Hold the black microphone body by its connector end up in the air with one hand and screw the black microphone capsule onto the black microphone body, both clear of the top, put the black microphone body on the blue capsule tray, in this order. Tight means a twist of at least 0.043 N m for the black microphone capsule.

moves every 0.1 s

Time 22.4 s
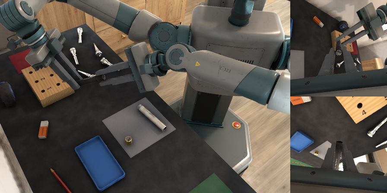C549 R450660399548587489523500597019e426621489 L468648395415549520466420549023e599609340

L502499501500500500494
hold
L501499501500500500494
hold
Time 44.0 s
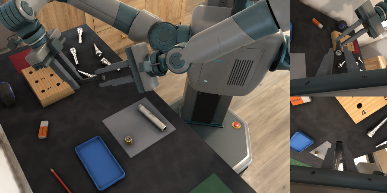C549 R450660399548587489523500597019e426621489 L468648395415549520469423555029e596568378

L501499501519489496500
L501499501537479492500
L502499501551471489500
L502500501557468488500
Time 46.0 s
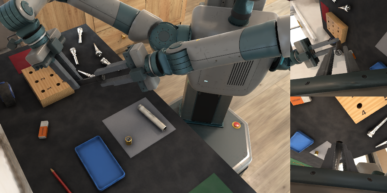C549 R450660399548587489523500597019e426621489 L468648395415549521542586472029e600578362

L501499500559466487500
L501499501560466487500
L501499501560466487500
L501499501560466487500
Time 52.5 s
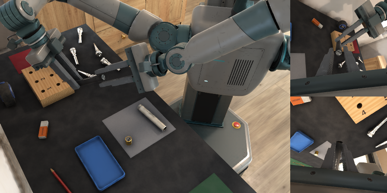C549 R450660399548587489523500597019e426621489 L468648395415549520469423555029e596568377

hold
L501499501510494498500
L501499501528484494500
L501499501545475490500
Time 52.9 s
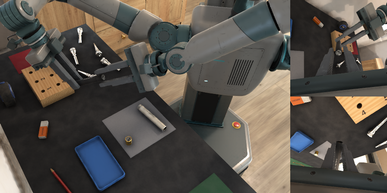C549 R450660399548587489523500597019e426621489 L468648395415549520466420550029e597569376

L502499501555469488500
L502499501559467487500
L502499501559466487500
L501499502560466487500
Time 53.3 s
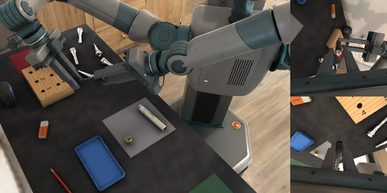C549 R450660399548587489523500597019e426621489 L468648395415549520447419474029e598572370

L501499501559466487500
L501499501559466487500
L501499501559466488500
L501499501560466488500
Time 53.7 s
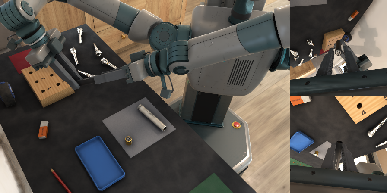C549 R450660399548587489523500597019e426621489 L468648395415549520460466415029e599574368

L501499501560466487500
L501499501560466487500
L501499501559466487500
L501499501559466487500
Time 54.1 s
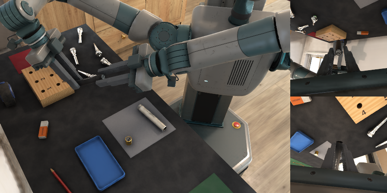C549 R450660399548587489523500597019e426621489 L468648395415549521497534406029e599575365

L501499501559466487500
L501499501560466487500
L502499501560466487500
L502499500559466487500
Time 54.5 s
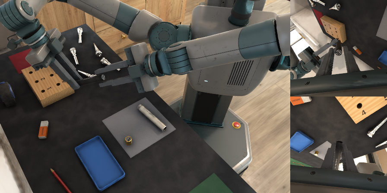C549 R450660399548587489523500597019e426621489 L468648395415549521535581454029e599577363

L502499500559466487500
L501499500559466487500
L501499501560466487500
L501499501560466487500
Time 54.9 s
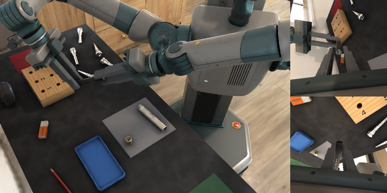C549 R450660399548587489523500597019e426621489 L468648395415549521553580529029e600579360

L501499501560466487500
L501499502559466487500
L501499501559466487500
L502500501559466487500e499539470
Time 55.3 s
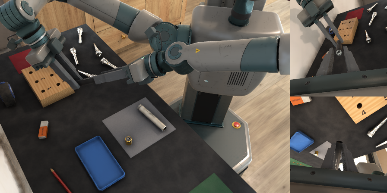C549 R450660399548587489523500597019e426621489 L468648395415548520542539582029e601587353

L502500501560466487500
L502499501560466487500
L501499501560466487500e495546475
L501499501560466487500
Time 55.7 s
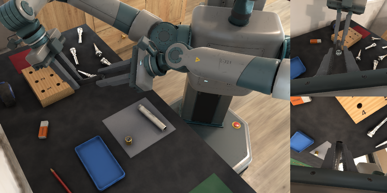C549 R450660399548587489523500597019e426621489 L468648395415549520501463593029e600602343

L501499501560466487500e494542482
L501499501550472490500
L501499501532482494500
hold
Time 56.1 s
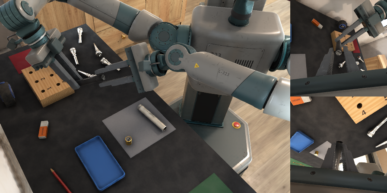C549 R450660399548587489523500597019e426621489 L468648395415549520468422554029e598614338

hold
L501499501501499500494
hold
L501499501500500500494
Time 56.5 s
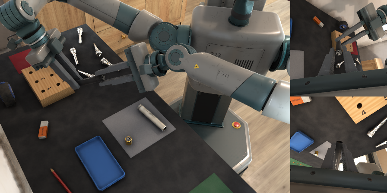C549 R450660399548587489523500597019e426621489 L468648395415549520466420549023e598615338

L501499501500500500494
L501499501500500500494
hold
L501499501489506502500
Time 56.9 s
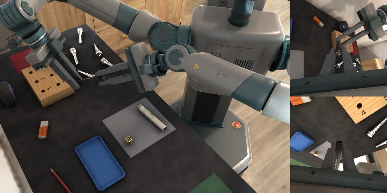C549 R450660399548587489523500597019e426621489 L468648395415549520466420550019e598615338

L502499501471516506500e503480507
L502499501455526510500
L501499501446531512500e504461517
L501499501442533513500
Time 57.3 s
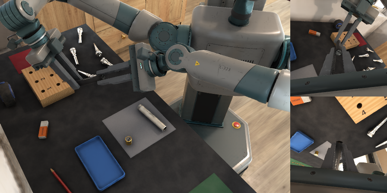C549 R450660399547587489523500597019e427621489 L468648395415548520493451587019e599607340

L501499501440534513500
L501499501440534513500e501451531
L501499501439534513500
L502499501439534513500
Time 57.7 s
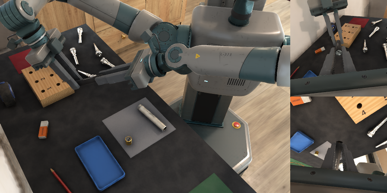C549 R450660399548587489523500597019e427621489 L468648395415548521533517593019e601592349

L502499500439534513500
L502499500440534513500
L501499500440533513500
L501499500440533513500
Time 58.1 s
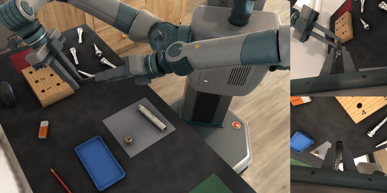C549 R450660399548587489523500597019e426621489 L468648395415548521552568552019e600581358

L501499501440533513500
L501499500440534513500
L501499500440534513500
L501499500440534513500
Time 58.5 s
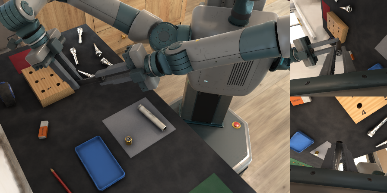C549 R450660399548587489523500597019e426621489 L468648395415549521541585467019e600577363

L501499500440534513500
L501499501440534514500
L501499501440534514500
L501498501441534513500
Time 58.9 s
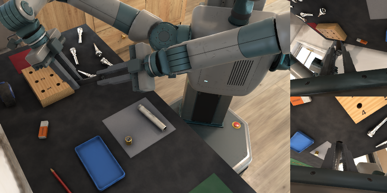C549 R450660399548587489523500597019e426621489 L468648395415549520505546411019e599576365

L501498501441534513500
L501498501441534513500
L501499501440534514500
L501499501440534514500
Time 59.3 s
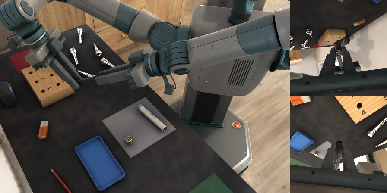C549 R450660399548587489523500597019e426621489 L468648395415549520466479408019e599574367

L501499501440534513500
L501499501440534513500
L501499501441534513500
L501499501441534513500
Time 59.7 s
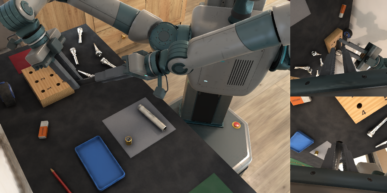C549 R450660399548587489523500597019e426621489 L468648395415549520448425460019e598573369

L501499501440534513500
L502499501440534513500
L501499501440534513500
L502499501450529511500
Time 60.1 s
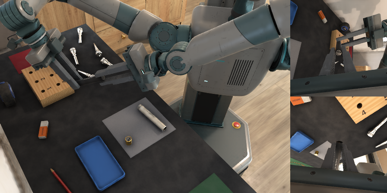C549 R450660399548587489523500597020e426621489 L468648395415548520457414526020e597570374

L501499501468518507500
hold
L501499501494503501500
hold
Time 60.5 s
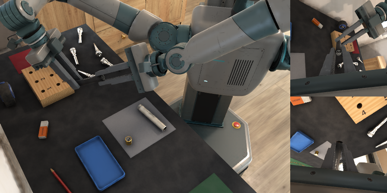C549 R450660399548587489523500597019e426621489 L468648395415549520469423555019e596568378

hold
hold
L501499501500500500517
hold
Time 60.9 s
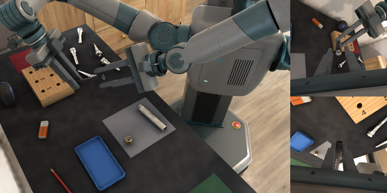C549 R450660399548587489523500597019e426621489 L468648395415549520469423555036e596568378

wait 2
L502499501
L506497500
R501498500500501500500 L510494499
R502499496502504502500 L516491498
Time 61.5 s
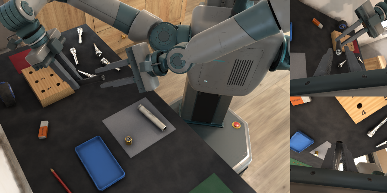C549 R450660399548587489523500597019e426621489 L468648395415549520469423555036e598568377

R504501490505507504500 L520488497
R507504479508511508500 L525487495
R509506469509515510500 L528489495
R510506465509516510500e489495459 L531490494
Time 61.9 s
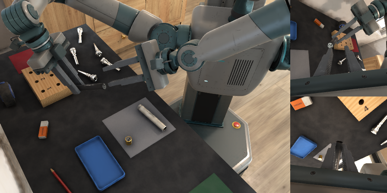C549 R451661394540591492533494594019e425619482 L476644393415549520469423555036e606566374

R510506466507516510500e492492460 L534490494
R510505467506516509500 L533490494
R511505466506516510500e509460465 L529491496
R511505464506516510500e518445463 L523493497
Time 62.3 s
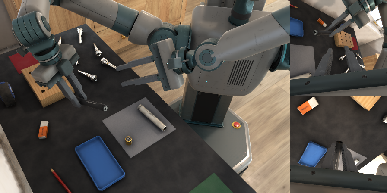C549 R454664383528596494551490586019e424612470 L486641391415549520469423555036e616564371

R512505460506517511500 L516496499
R513506457505519512500
R513507456504520513500
R512507458504520513500
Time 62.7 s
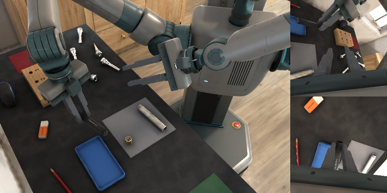C549 R457666369514599498568492573019e433591454 L489640390415549520469423555036e620565369

R510505465503518512500 L501499501
R508503473502516511500
R505501484501511508500
hold
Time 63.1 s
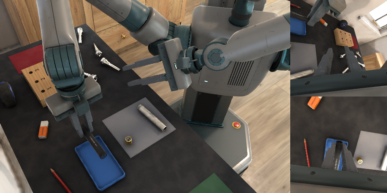C549 R459668359502600501581498559019e443578440 L489640390415549520469423555036e620565369

hold
hold
hold
hold
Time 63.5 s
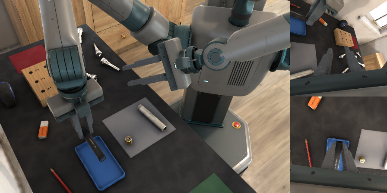C549 R459668359500600501582499557019e444577439 L489640390415549520469423555036e620565369

R504504497
R506511493499500500500
R510522487499501500500
R512530484
